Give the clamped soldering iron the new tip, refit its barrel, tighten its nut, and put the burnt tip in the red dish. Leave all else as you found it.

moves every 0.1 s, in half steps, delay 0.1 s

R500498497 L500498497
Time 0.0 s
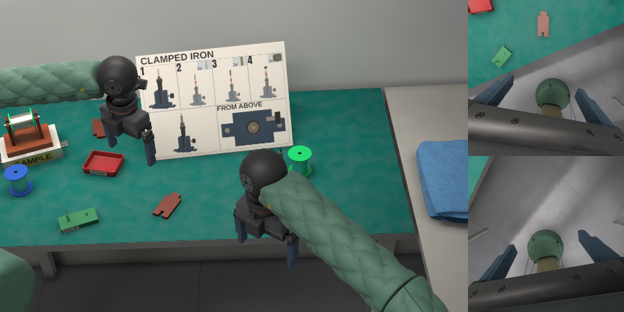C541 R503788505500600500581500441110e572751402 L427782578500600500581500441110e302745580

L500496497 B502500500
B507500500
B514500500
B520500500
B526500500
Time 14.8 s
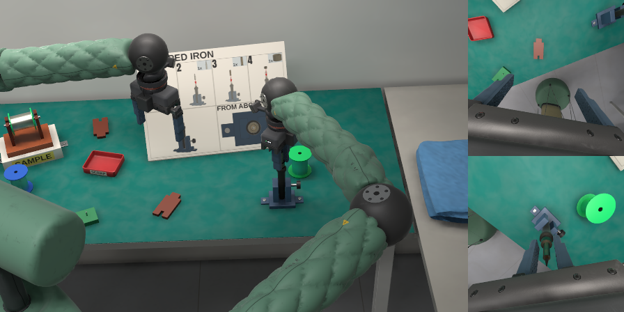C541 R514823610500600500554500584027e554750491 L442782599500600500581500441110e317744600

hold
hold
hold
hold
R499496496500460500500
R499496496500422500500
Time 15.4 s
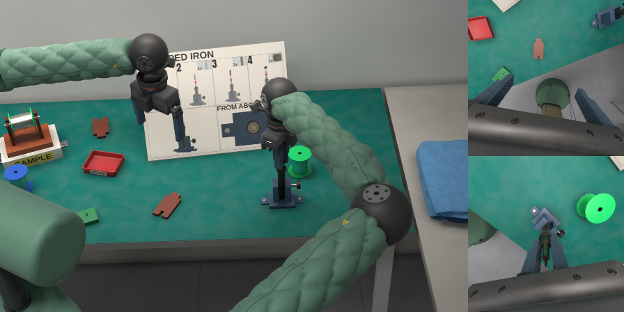C541 R514823610500600500547500588018e554751491 L442782599500600500581500441110e317744600

R499496496500394500500
R499496496500388500500
R499496496500384500500
R498496494500384500500
R498496494498384501500
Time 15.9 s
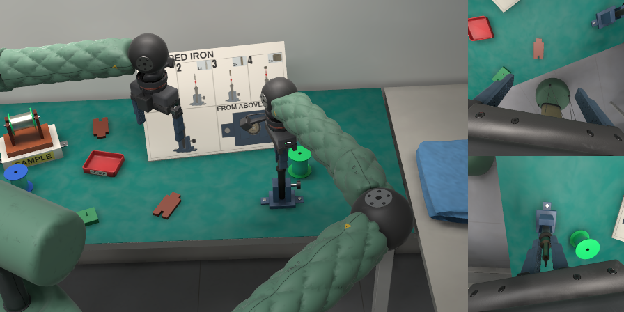C541 R514823611501600500453500588018e555754490 L442782599500600500581500441110e317744600

R498496494498384501500
R498496494498382501500
R498496494500380500500e491516511
R498496494500382500500
R500496493498384501500
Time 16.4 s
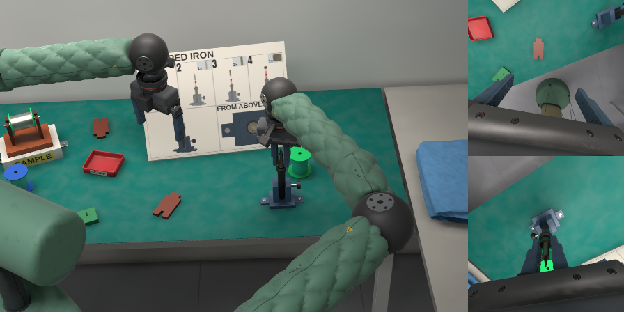C541 R514823611500600501400500506018e555756490 L442782599500600500581500441110e317744600

R500496493497384500500
R501496494497382500500
R501496494500384500500
R501496494500382500500
R501496494500382500500e489514515
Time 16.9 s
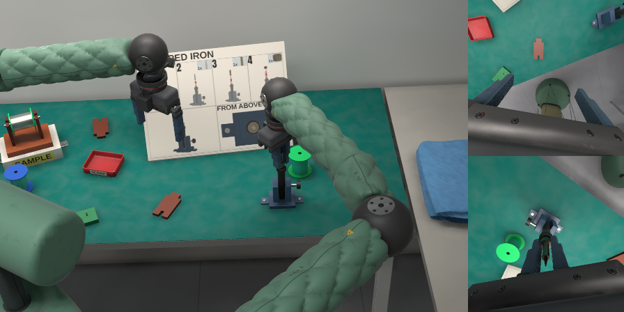C541 R514823611500600501443500418018e556758490 L442782599500600500581500441110e317744600

R501496494499382498500
R501496494499384498500
R501496494497382500500
R501496494498382501500
R501496494500384500500
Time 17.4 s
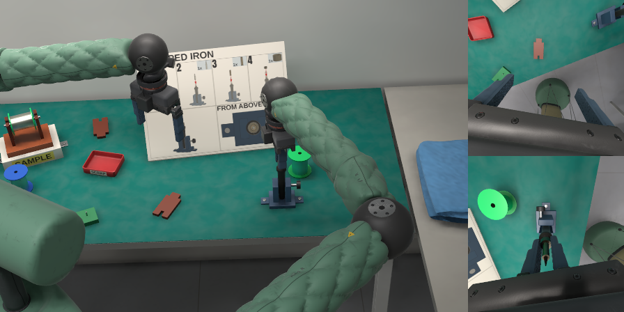C541 R514823610500600500541500409018e556759490 L442782599500600500581500441110e317744600

R501496494500384500500
R501496494499386498500
R501496494499398498500e488506514
R499496496500418500510
R499496496500452500509
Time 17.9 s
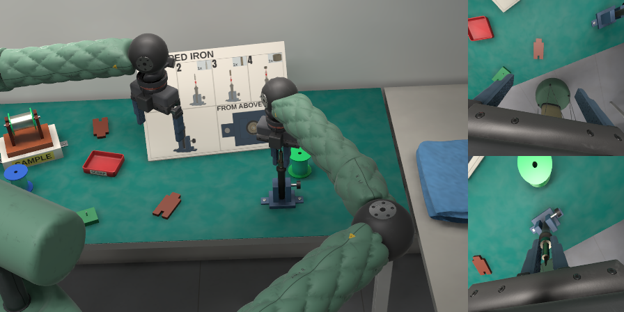C541 R514823610500600500597500476018e556760490 L442782599500600500581500441110e317744600

R501496494499480498500
hold
R500496497500498500500
hold
hold
hold
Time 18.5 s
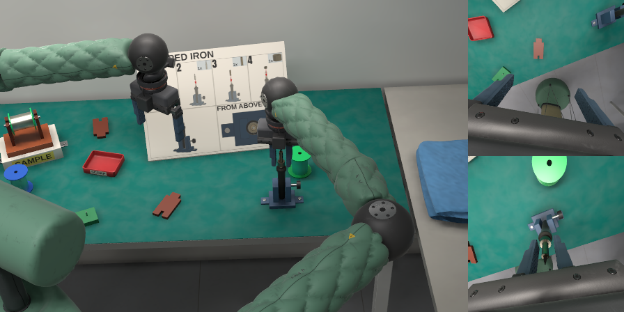C541 R514823610500600500599500485027e556760490 L442782599500600500581500441110e317744600

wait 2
R499496498500540500500
R499498498500580500500
R500498497500604500500
R500496497500612500500
R500496497500616500500
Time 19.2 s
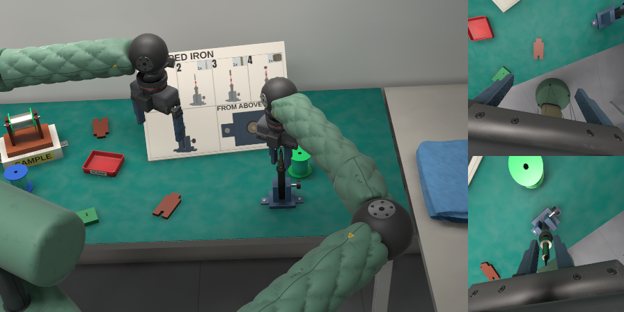C541 R514823610500600500577500436027e556760490 L442782599500600500581500441110e317744600

R500496497500616500500e488498514
R500498497502614499500
R499494498502616499500
R499498496500614500500
R500498497501614502500
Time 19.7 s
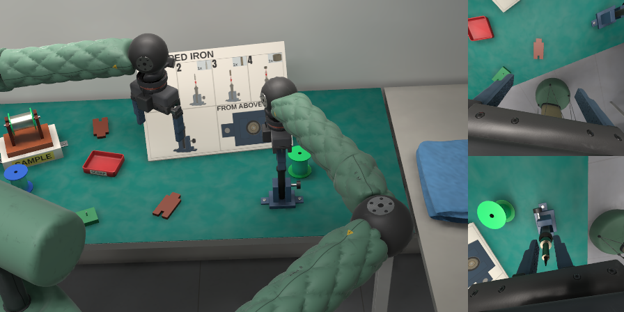C541 R514823610500600500485500401027e555757490 L442782599500600500581500441110e317744600

R500498497500616500500
R500496497500616500500
R500496497500618500500
R500496497502618499500
R499496496502614499500
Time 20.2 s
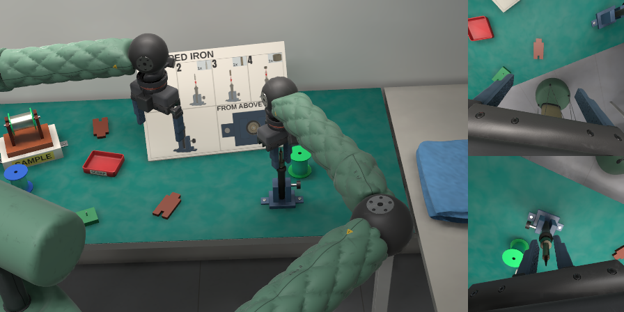C541 R514823610500600499407500462027e555757490 L442782599500600500581500441110e317744600

R499496496500616500500e488496514
R500496497500616500500
R500496497500614500500
R500496497500616500500
R500498497500616500500
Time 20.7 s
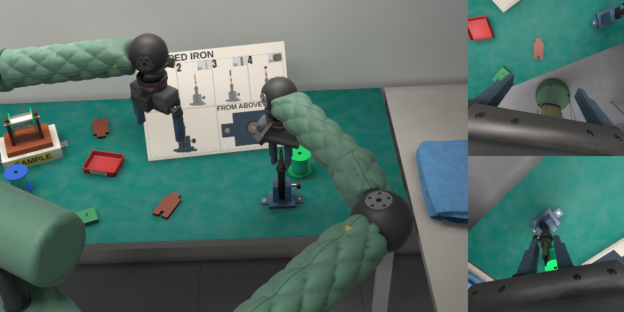C541 R514823610500600500420500559027e555754490 L442782599500600500581500441110e317745600

R500496497500616500500
R500498497500614500500
R500496497500614500500
R499498496500614500500
R500496497500600500500
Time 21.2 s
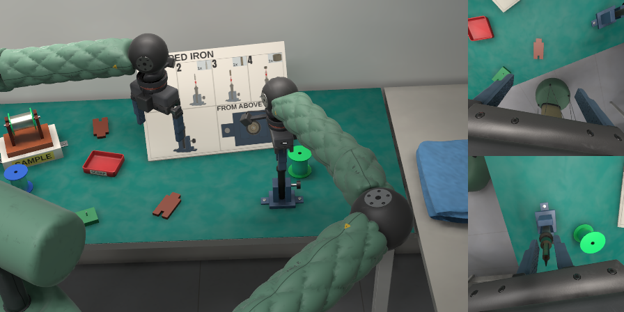C541 R514823610500600500509500600027e555752490 L442782599500600500581500441110e317745600

R500496497500580500500
R500494497500548500500
hold
R500496497
R500498497500500500473
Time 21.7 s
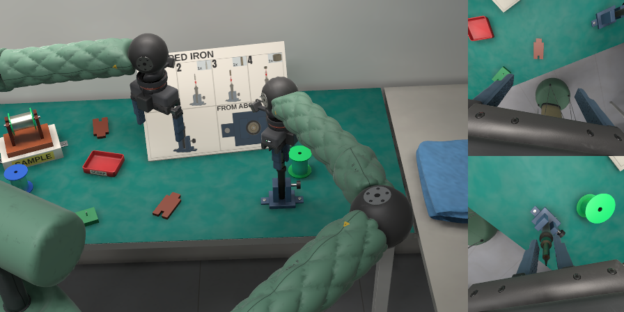C541 R514823610500600500554500584027e555751490 L442782599500600500581500441110e317745600

hold
hold
hold
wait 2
R499496496502460499500
R499496496502420499500e490514514
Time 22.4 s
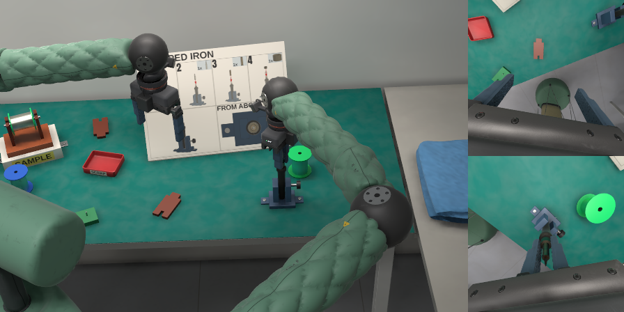C541 R514823610500600500553500585018e555752490 L442782599500600500581500441110e317745600

R499496496500394500500
R499496496500388500500
R499496496500386500500
R499496496500384500500
R499496496500382500500
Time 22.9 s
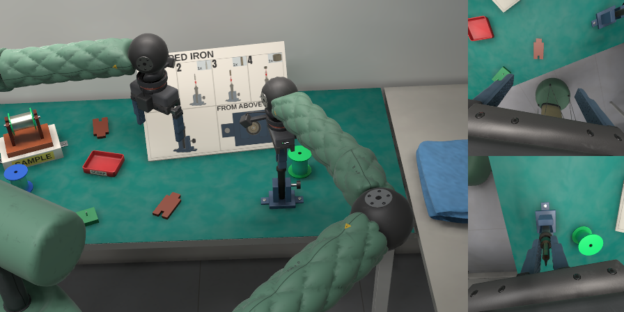C541 R514823611500600500462500592018e555754490 L442782599500600500581500441110e317744600

R499496496500384500500
R499496496500384500500e489514515
R499496496500384500500
R499496496500384500500
R499496496500386500500
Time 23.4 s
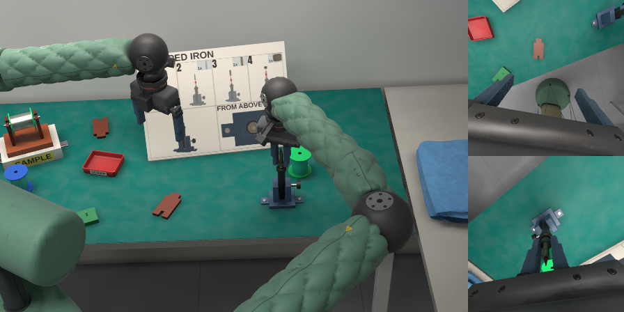C541 R514823611500600500401500516018e555756490 L442782599500600500581500441110e317744600

R499496496500384500500
R499496496500384500500
R499496496500382500500
R499496496500384500500
R499496496500382500500
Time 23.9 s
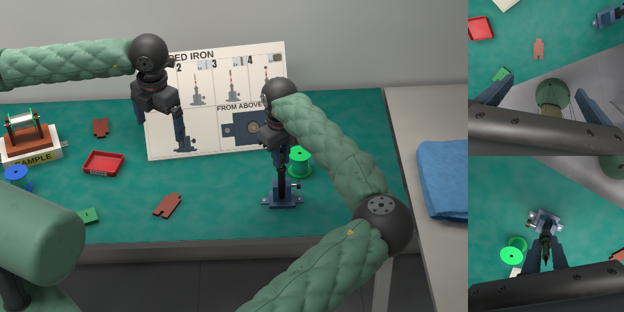C541 R514823611500600500435500424018e556758490 L442782599500600500581500441110e317744600

R500496497499384498500
R500496497499382498500e485510518
R500496497500386500500
R500496497498382501500
R502496496500384500500
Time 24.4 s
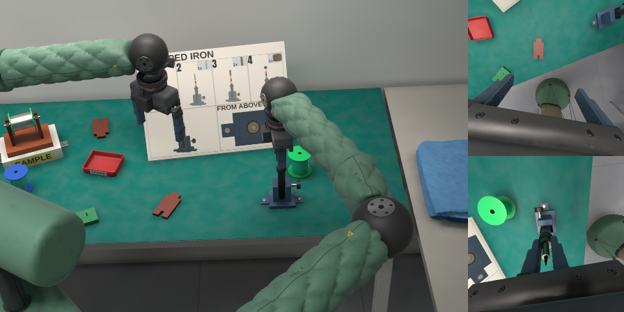C541 R514823610500600500532500405018e556759490 L442782599500600500581500441110e317745600

R500496497500384500500
R500496497500386500500
R500496497500402500500
R500496497500420500510
R500496497500452500509
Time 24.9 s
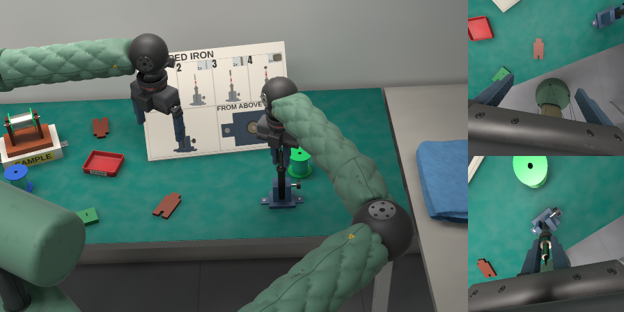C541 R514823610500600500596500471018e556761490 L442782599500600500581500441110e317745600

hold
hold
hold
hold
hold
R500496497500538500500e490500510
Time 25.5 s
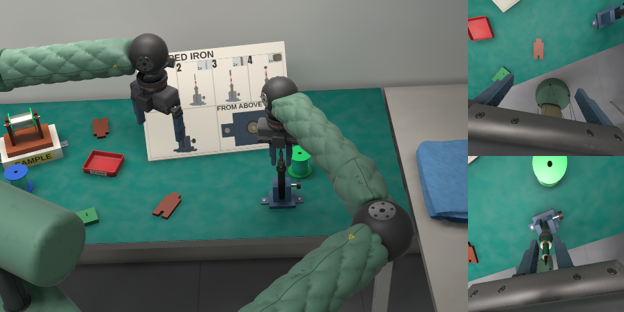C541 R514822610500600500599500485027e556761490 L442782599500600500581500441110e317745600

R500496497500578500500
R500496497500604500500
R499498496500612500500
R500496497500616500500
R500496497502616499500
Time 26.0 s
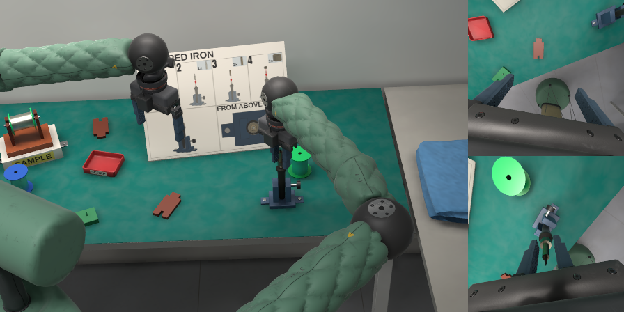C541 R514823610500600500553500415027e556759490 L442782599500600500581500441110e317744600

R500496497502614499500
R499496496500614500500
R499496496500614500500e488500514
R500496497500616500500
R500496497500614500500
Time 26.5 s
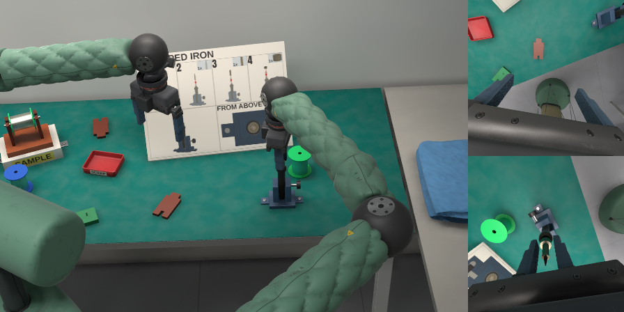C541 R514822610500600500455500411027e555757490 L442782599500600500581500441110e317745600

R500498497500614500500
R500498497502614499500
R500498497502614499500
R499498496500616500500
R499496496500614500500e488498514
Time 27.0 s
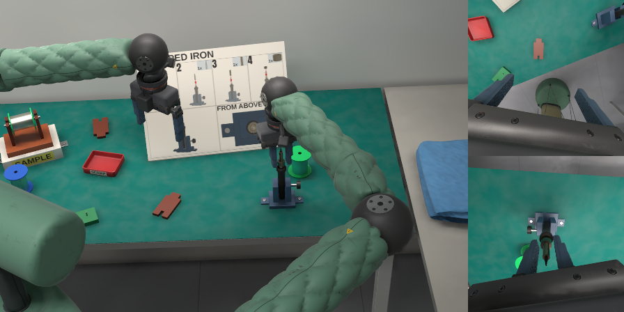C541 R514823610500600500400500492027e555756490 L442782599500600500581500441110e317745600

R500496497500616500500
R500494497502616499500
R500498497500616500500
R500496497500616500500
R500496497500616500500
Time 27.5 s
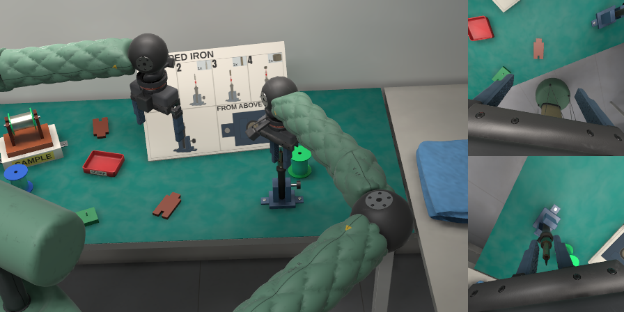C541 R514823610500600499442500581027e555754490 L442782599500600500581500441110e317744600

R500496497502614499500
R499498496500614500500
R499498496500612500500e485498518
R500496497500600500500
R499494498500580500500
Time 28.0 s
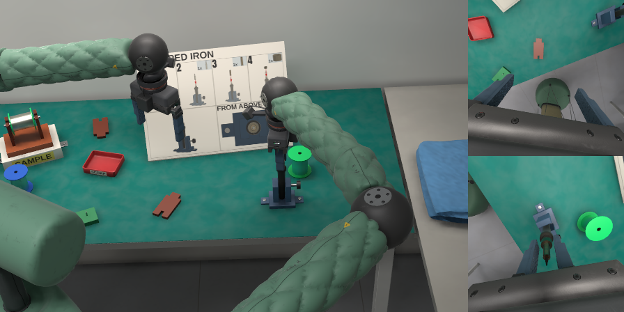C541 R514823610500600500535500594027e555751491 L442782599500600500581500441110e317744600

R500496497500546500500
R500498497500518500500
hold
R500496497500500500473
hold
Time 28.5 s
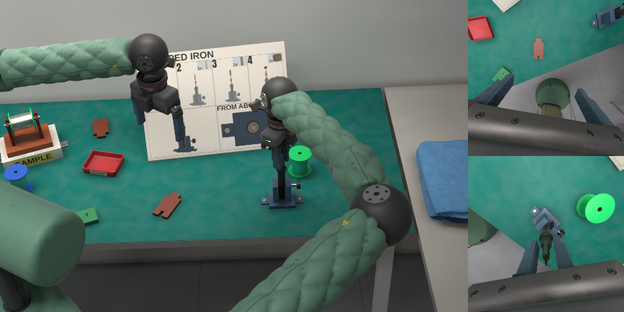C541 R514823610500600499554500584027e554751491 L442782599500600500581500441110e317744600

hold
hold
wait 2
R499496496500462500500
R499496496500422500500
R499494496500396500500
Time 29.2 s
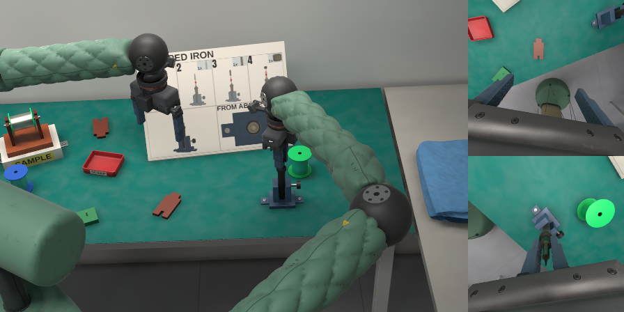C541 R514823610500600499531500595018e554751491 L442782599500600500581500441110e317744600

R499494496501388502500
R500494497501384502500
R500494497500382500500
R500492497500384500500
R500492497500384500500e489512512
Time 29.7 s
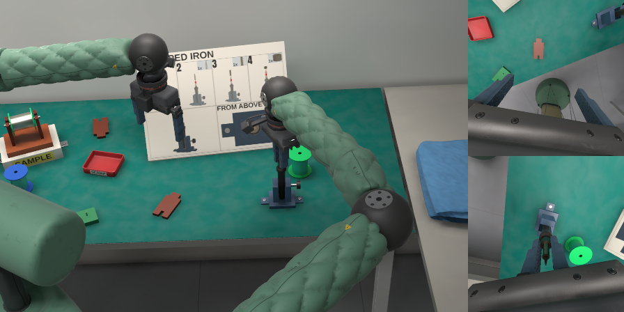C541 R514822610500600500435501576018e555754490 L442782599500600500581500441110e317744600

R500492497500386500500
R500492497500384500500
R500492497501386502500
R500492497501386502500
R500492497500384500500
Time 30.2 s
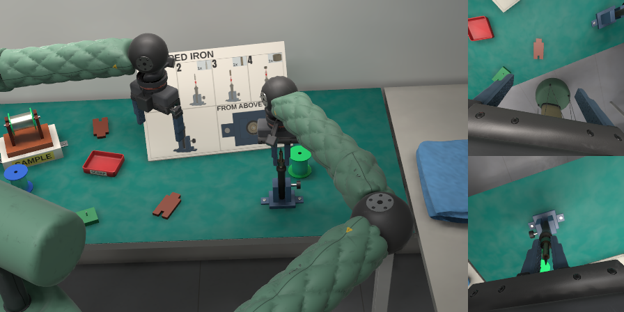C541 R514822610500600500401500484018e555756490 L442782599500600500581500441110e317745600

R500492497500386500500
R499494496500386500500
R499494496500386500500
R499494496500384500500e489508512
R499494496500384500500
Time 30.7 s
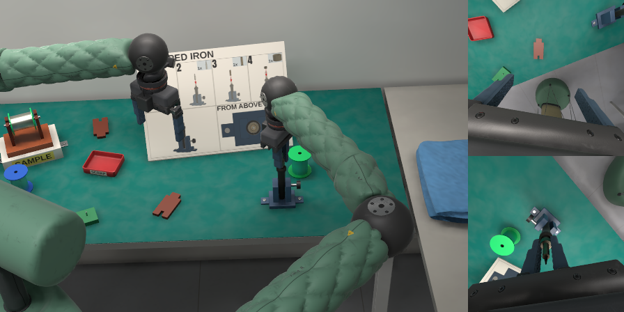C541 R514822610500600500461500408018e556758490 L442782599500600500581500441110e317745600

R499494496500384500500
R499494496498384501500
R499494496498384501500
R499492496500384500500
R499492496500386500500
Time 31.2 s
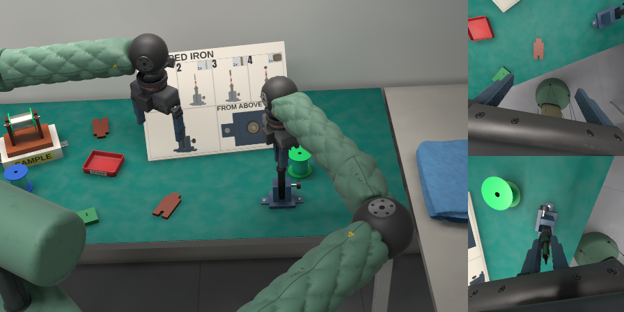C541 R514822610500600500559500419018e556759490 L442782599500600500581500441110e317745600

R500496497500386500500
R500500497500398500500
R500500497500420500500
R500498497500452500500
hold
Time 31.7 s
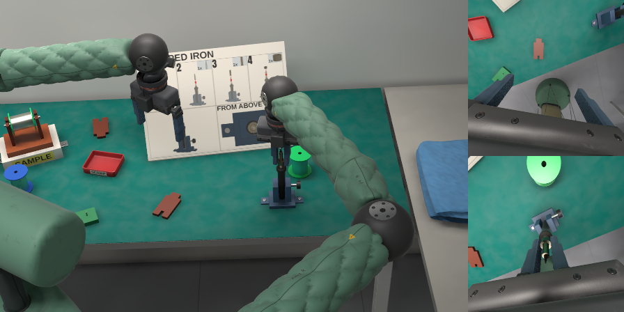C541 R514822610500600500599500483018e556760490 L442782599500600500581500441110e317745600

hold
hold
R500496497500500500510
R500496497500500500507
hold
hold
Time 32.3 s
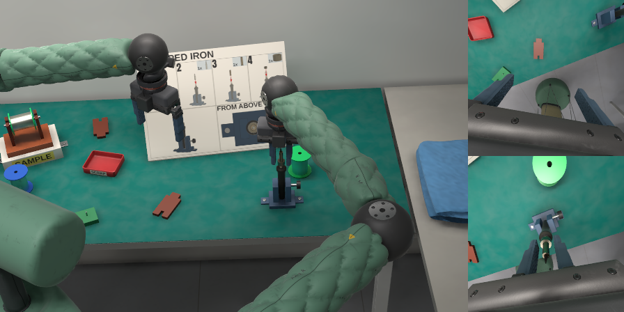C541 R514822610500600500599500485025e556760490 L442782599500600500581500441110e317745600

R500492497
R500486497
R500480497
R500480497
R500484497
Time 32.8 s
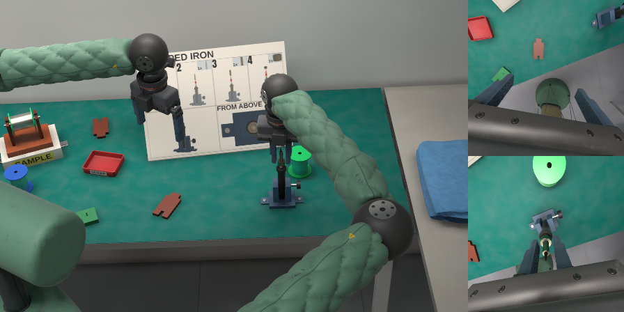C541 R514819610500600500599500485025e556759490 L442782599500600500581500441110e317745600

hold
hold
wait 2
R499496496500500500475
hold
hold
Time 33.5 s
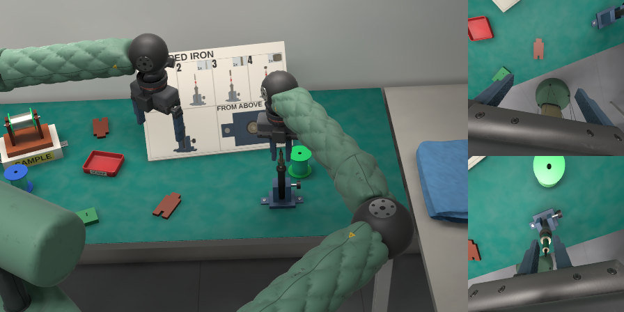C541 R514818610500600500599500485011e556759490 L442782599500600500581500441110e317745600

hold
hold
R500492497
R500490497
R499488498
R500488497
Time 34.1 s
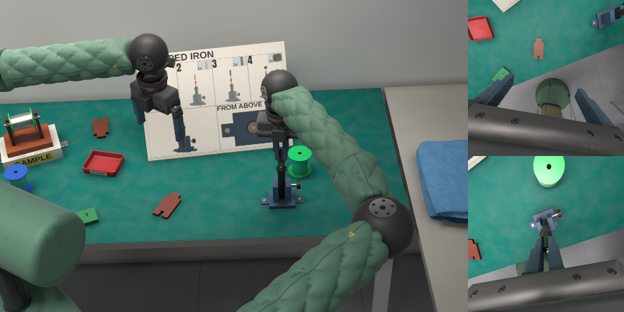C541 R514817610500600500599500485009e556758490 L442782599500600500581500441110e317745600

R500486497
R500488497
hold
hold
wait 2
R499478496
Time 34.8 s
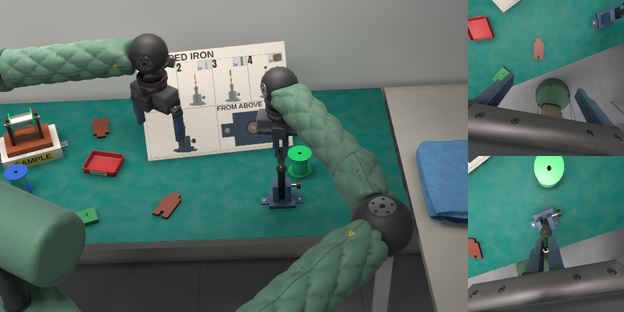C541 R514816610500600500599500485009e556757490 L442782599500600500581500441110e317745600

R499456496e488480511
R500436497e486472512
R502428496 L503496498500500500494
R507428495 L522500499500502500500
R520434493500502500500 L547504504500504500485
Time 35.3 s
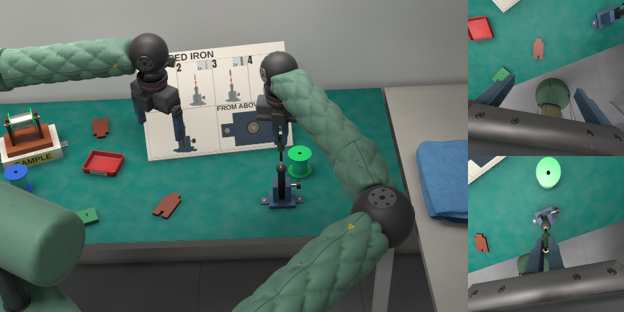C541 R514801610500600500599500485009e555749489 L443782599500600500580500441104e319744601

R551450489500512500500 L580506510500506500500
R582470481500522500500 L605508514500508500485
R611488473500528500500 L625510515502510499500e627500521
R624494471500530500500 L634512516502512499486e638500515
R629494471502532499500 L639510517502512499500e646502510
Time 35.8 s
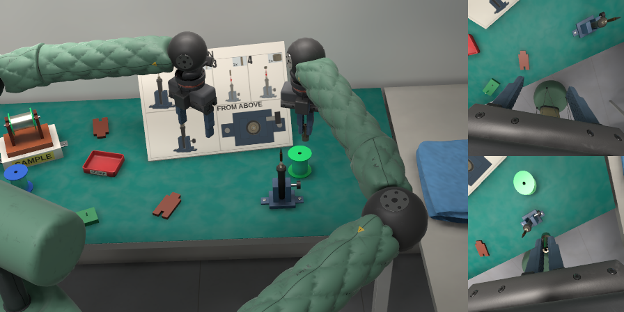C541 R536795606500600499594500467009e561747481 L470785603500600499576500435062e345743605

R627494472502532499500 L640512519502512499485e649506503
R624494471502532499500 L633518519502512499500
R622496472500530500500 L628530518502512499487
R615496475500528500500 L614548515502510499500
R597498478500524500500 L594556512502510499496
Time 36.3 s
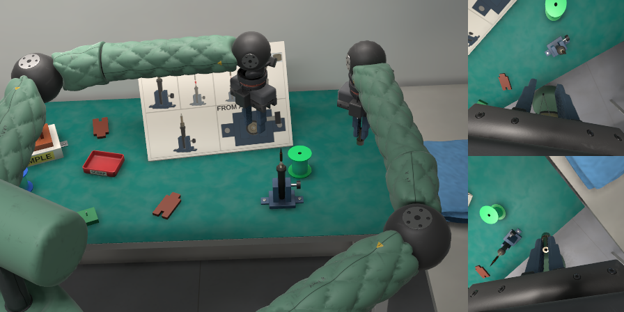C541 R568795600499600500582500443009e568747473 L504792609499600499569500427034e377746604

R569496483500518497500 L563552509
R544496489500512497500 L536534506502504499500
R520494493 L512516504
R504494495500502500500
R496496498
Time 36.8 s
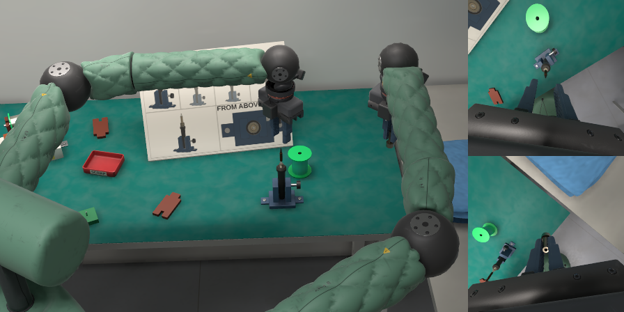C541 R579795598500600500576500435009e569748470 L514801610499600500566500425030e387750603

hold
hold
hold
R497498500
R494496502 L496494498
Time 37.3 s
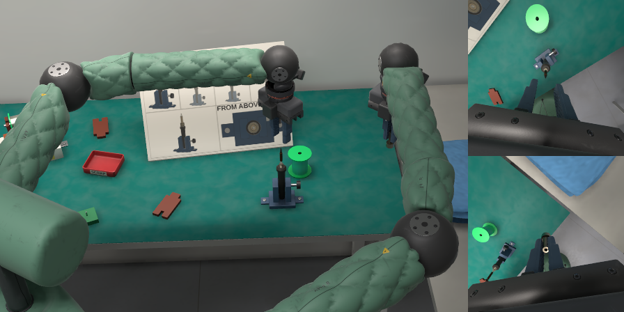C541 R579795598500600500576500435009e569748470 L514801610499600500566500425030e387750603

hold
hold
hold
R499498498 L499514498
L499532498500502500497
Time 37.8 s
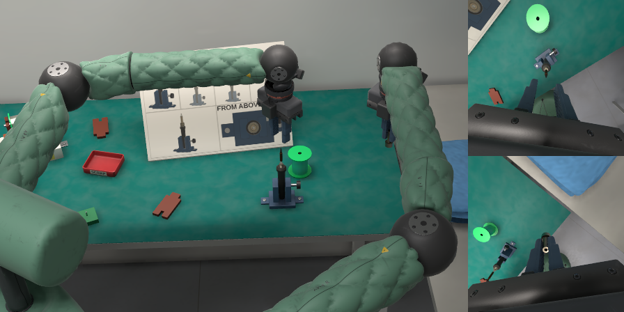C541 R579795598500600500576500435009e569748471 L514801610500600500566500425030e387750603

L499550498
L498556501
L497550500
L497538500e513526498
L498528497e515516497
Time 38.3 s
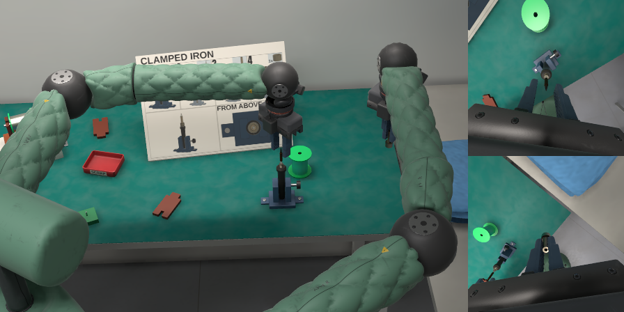C541 R579795599500600500576500435009e569748471 L514814610499600500565500424030e387756604

L498520497e515518497
L499510498502500499497
hold
hold
hold
